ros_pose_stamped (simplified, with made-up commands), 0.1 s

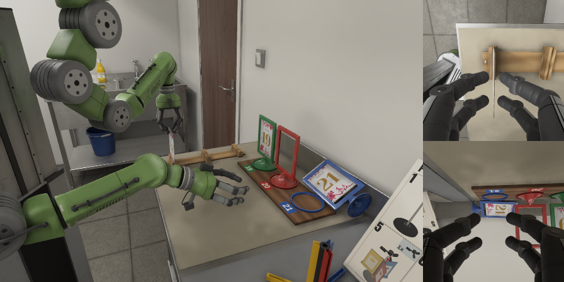R 474 165 121, 79 46 -41, -50 86 0, 33, tips 18 -24 146, 18 25 147, -18 24 147, -18 -24 146. L 157 484 164, 0 0 -100, 86 50 0, 12, tips 19 15 146, 18 -14 147, -18 -14 147, -18 14 147. Base. Camera 540 -463 541, -20 90 -40, 98 21 -2
right_pose: {position: {x: 0.4735, y: 0.1646, z: 0.1211}, orientation: {x: -0.219, y: 0.811, z: 0.142, w: 0.524}}
right_gripper: {position: 0.0326}
right_thumb: {thumb_x: 0.0184, thumb_y: -0.0241, thumb_z: 0.1465}
right_index: {index_x: 0.0184, index_y: 0.0245, index_z: 0.1467}
right_middle: {middle_x: -0.0184, middle_y: 0.0241, middle_z: 0.1466}
right_ring: {ring_x: -0.0184, ring_y: -0.0242, ring_z: 0.1462}
left_pose: {position: {x: 0.1571, y: 0.4844, z: 0.1637}, orientation: {x: 0.499, y: 0.867, z: -0.002, w: 0.001}}
left_gripper: {position: 0.0123}
left_thumb: {thumb_x: 0.0187, thumb_y: 0.0146, thumb_z: 0.1462}
left_index: {index_x: 0.0184, index_y: -0.0137, index_z: 0.1467}
left_middle: {middle_x: -0.0184, middle_y: -0.0137, middle_z: 0.1469}
left_ring: {ring_x: -0.0184, ring_y: 0.0138, ring_z: 0.1467}
base: {forward: 0.0000, left: 0.0000, turn_left: 0.000}

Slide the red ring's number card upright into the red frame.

right_pose: {position: {x: 0.4733, y: 0.1644, z: 0.1202}, orientation: {x: -0.219, y: 0.811, z: 0.141, w: 0.524}}
right_gripper: {position: 0.0323}
right_thumb: {thumb_x: 0.0184, thumb_y: -0.0241, thumb_z: 0.1460}
right_index: {index_x: 0.0184, index_y: 0.0240, index_z: 0.1466}
right_middle: {middle_x: -0.0184, middle_y: 0.0242, middle_z: 0.1466}
right_ring: {ring_x: -0.0184, ring_y: -0.0236, ring_z: 0.1466}
left_pose: {position: {x: 0.1579, y: 0.4846, z: 0.1539}, orientation: {x: 0.499, y: 0.867, z: -0.001, w: 0.001}}
left_gripper: {position: 0.0040}
left_thumb: {thumb_x: 0.0187, thumb_y: 0.0106, thumb_z: 0.1472}
left_index: {index_x: 0.0184, index_y: -0.0087, index_z: 0.1467}
left_middle: {middle_x: -0.0184, middle_y: -0.0077, middle_z: 0.1469}
left_ring: {ring_x: -0.0184, ring_y: 0.0088, ring_z: 0.1467}
base: {forward: 0.0001, left: 0.0000, turn_left: 0.000}
